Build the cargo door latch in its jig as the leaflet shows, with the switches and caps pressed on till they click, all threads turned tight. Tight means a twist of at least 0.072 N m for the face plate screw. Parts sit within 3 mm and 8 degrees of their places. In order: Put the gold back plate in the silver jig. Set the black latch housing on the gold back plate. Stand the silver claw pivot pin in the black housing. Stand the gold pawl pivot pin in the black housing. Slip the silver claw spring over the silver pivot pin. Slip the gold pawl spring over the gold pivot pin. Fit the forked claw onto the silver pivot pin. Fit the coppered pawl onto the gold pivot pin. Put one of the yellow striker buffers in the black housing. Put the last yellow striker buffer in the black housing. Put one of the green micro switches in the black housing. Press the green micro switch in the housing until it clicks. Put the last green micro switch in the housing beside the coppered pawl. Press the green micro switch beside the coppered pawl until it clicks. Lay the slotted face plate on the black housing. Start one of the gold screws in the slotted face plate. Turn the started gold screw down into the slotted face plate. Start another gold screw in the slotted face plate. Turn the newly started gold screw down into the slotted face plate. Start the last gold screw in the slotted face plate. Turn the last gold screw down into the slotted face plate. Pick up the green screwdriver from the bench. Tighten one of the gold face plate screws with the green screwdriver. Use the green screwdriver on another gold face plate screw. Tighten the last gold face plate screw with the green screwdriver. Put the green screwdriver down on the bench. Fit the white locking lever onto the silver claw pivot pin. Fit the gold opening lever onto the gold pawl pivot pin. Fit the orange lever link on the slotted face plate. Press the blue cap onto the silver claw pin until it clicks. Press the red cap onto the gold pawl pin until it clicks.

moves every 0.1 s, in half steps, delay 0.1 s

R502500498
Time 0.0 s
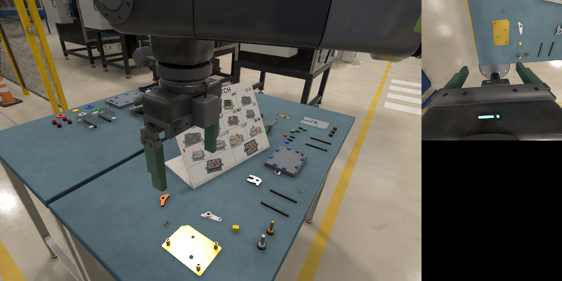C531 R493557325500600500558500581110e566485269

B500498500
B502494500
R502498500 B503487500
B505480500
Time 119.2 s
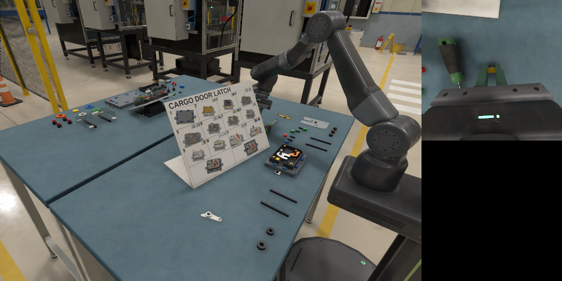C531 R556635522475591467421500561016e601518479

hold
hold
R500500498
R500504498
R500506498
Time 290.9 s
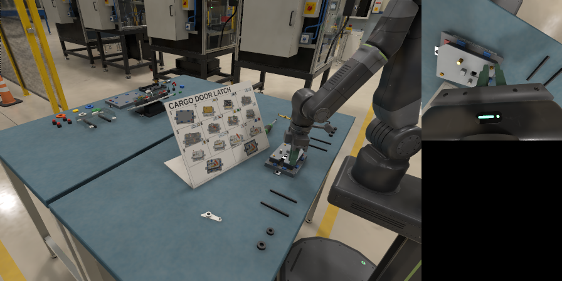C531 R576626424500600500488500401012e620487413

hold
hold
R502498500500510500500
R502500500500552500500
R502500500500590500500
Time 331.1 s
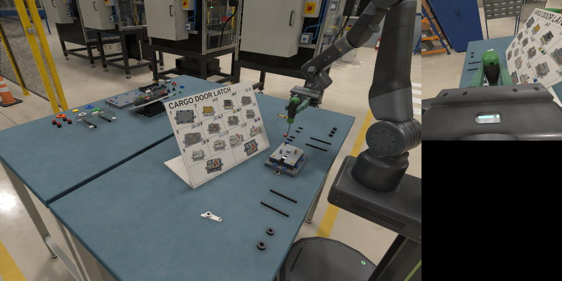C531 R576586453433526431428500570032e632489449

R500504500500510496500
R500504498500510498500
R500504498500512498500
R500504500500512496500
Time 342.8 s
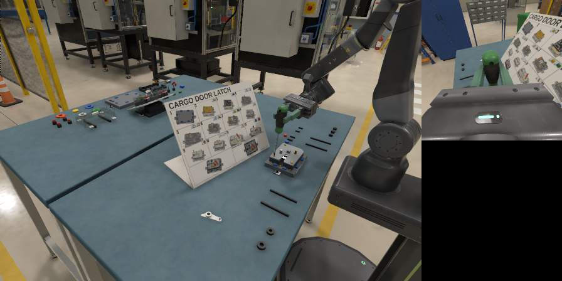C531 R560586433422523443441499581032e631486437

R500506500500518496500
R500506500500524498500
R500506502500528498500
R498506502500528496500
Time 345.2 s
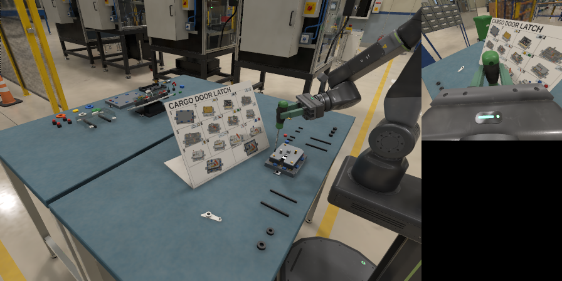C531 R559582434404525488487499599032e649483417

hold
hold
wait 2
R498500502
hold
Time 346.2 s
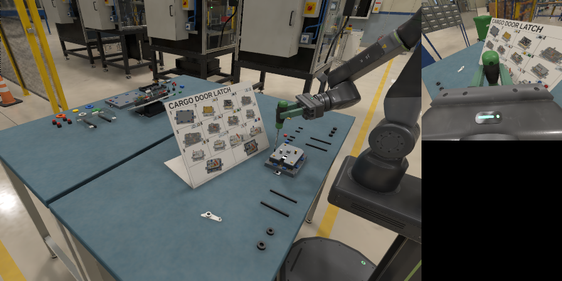C531 R559582434404525488487499599032e648483417

R502504496500450500500
R502504496500440500500
R504502496500438500500
R505500494500438500500
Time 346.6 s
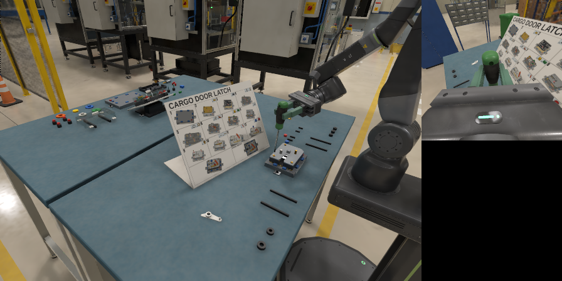C531 R559583433415525454453499588032e640484427

R505500494500438500500
R505500493500438500500
R505500494500438500500
R505500494500438500500
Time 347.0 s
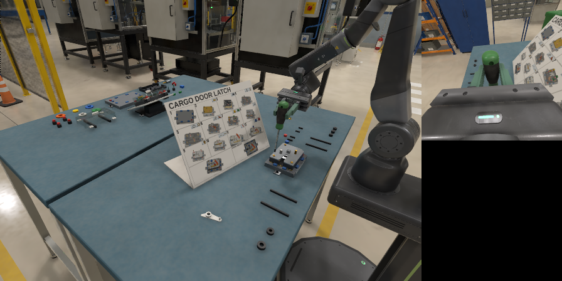C531 R561583432445525420418499557032e627488439

R506500497500440500500
R506500497500440500500
R506500497500444500500
R504500496498464500500
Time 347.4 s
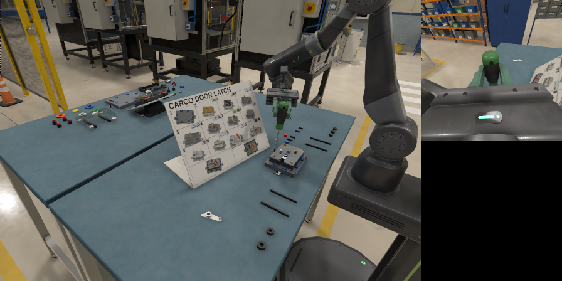C531 R562583432491525404400500509032e609495446

hold
R504498498
hold
hold
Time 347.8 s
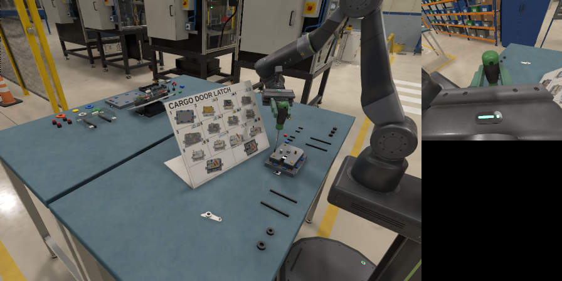C531 R562583432496524403400500504032e608496447

hold
R502498498
hold
hold
R502498498
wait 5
R504506498
R504514498
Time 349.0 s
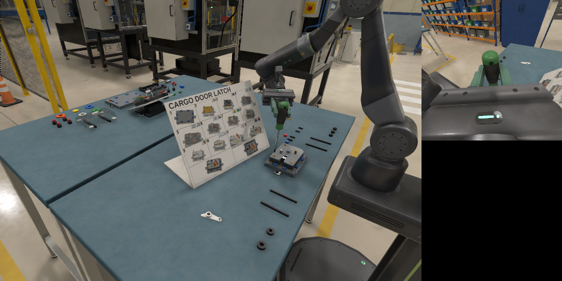C531 R562583432496524403400500504032e607496447

R502514498
R502510500
R502508500
R502506498
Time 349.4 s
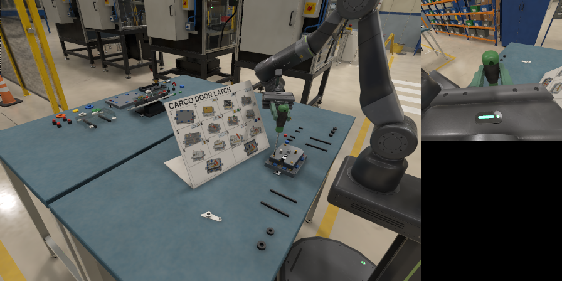C531 R562586432496524403400500504032e606497448

R502504498
hold
hold
R498506498502512498500
R498506498502524498500
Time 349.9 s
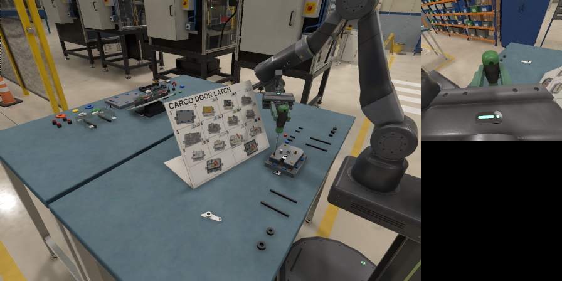C531 R562586432495524403400499505032e606498448

R498506498502528500500
R498506498502526498500
R498506500502526498500
R498506500502526498500
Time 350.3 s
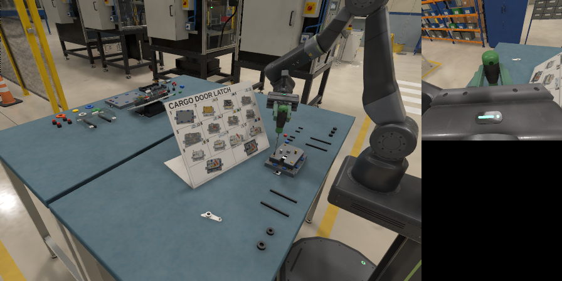C531 R562586432476524406403499525032e611495447

R498506500502520498500
R498506500502514498500
R500506500502510498500
R500506500502510498500
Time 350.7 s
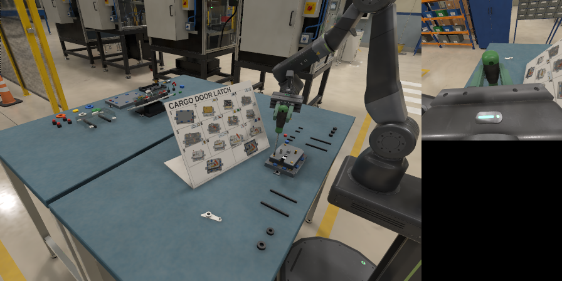C531 R561586432463524410408499538032e616493446

R500506500502508498500
R500506500502510498500
R498506500502518498500
R498506500502524498500
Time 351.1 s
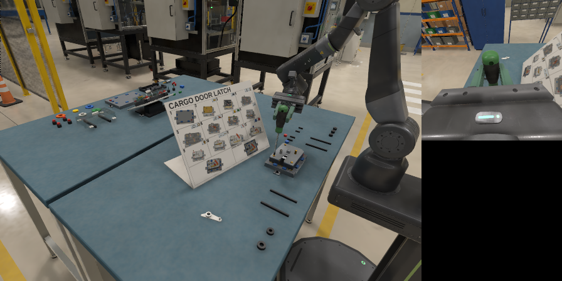C531 R561586432454524415412499548032e619491445

R498506500502526498500
R498506500502526498500
R498506502502528496500
R498506502500526496500
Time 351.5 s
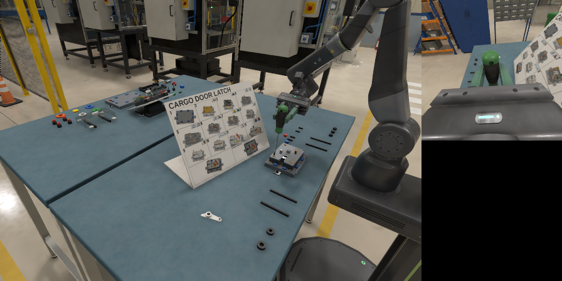C531 R560586432437524426423499564032e625489442

R500506500500520498500
R500506500502514498500
R500506500500510496500
R500506500500508496500
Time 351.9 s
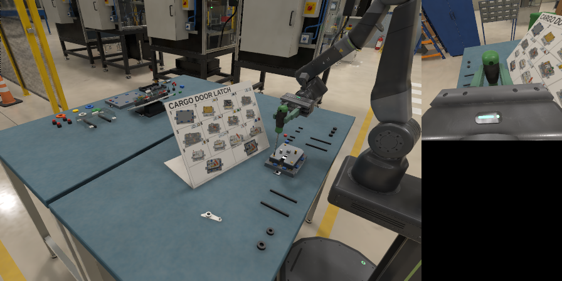C531 R560586433429524434432499573032e628488439

R500506500500508498500
R500506500502510498500
R500506500502518496500
R500506500502524496500
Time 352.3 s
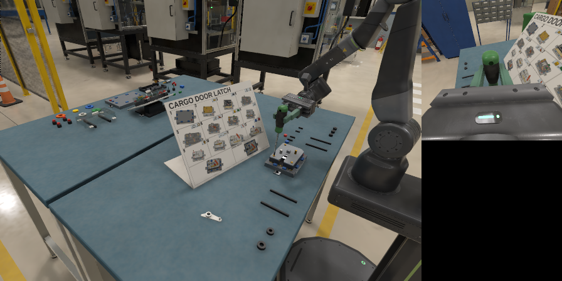C531 R560586433423524441439499579032e631487437

R500506500500518498500
R500506502500512498500
R500506502500510498500
R500506500500510498500
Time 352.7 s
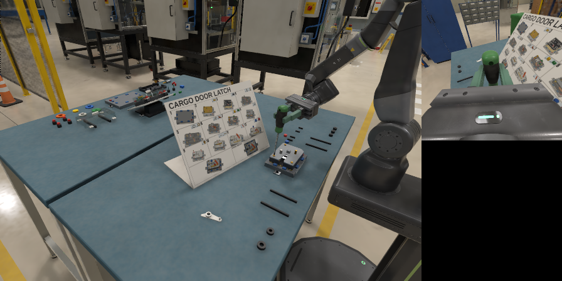C531 R560586433417523450448499586032e633486435

R500506500500508496500
R500506500500510496500
R498506500500518498500
R500506502500524498500
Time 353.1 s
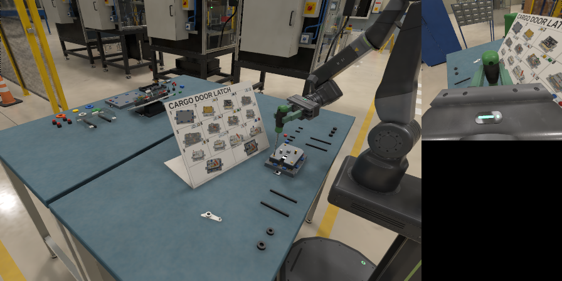C531 R560586433412524458457499590032e635485432

R500506502500526498500
R500506502500526496500
R500506502500526496500
R500506502500528498500
